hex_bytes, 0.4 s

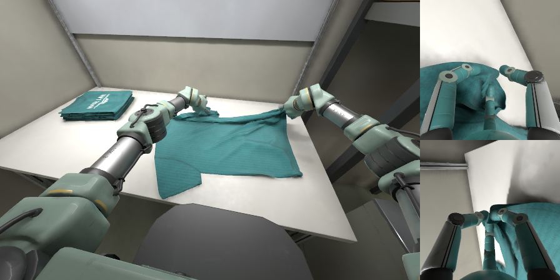R 399 402 629, 16 68 72, -62 63 -46, 1, tips 0 -10 143, 7 3 142, -8 3 142. L -36 466 764, 24 67 70, 25 -74 62, 41, tips 0 28 146, 25 -14 147, -25 -14 146. Base. Camera 499, 0 70 71, 100 0 0

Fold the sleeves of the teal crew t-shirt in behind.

800800800800800800D7F8008008008008008008008008007F97C481A800800800B6C800800800800800800800800800800800800
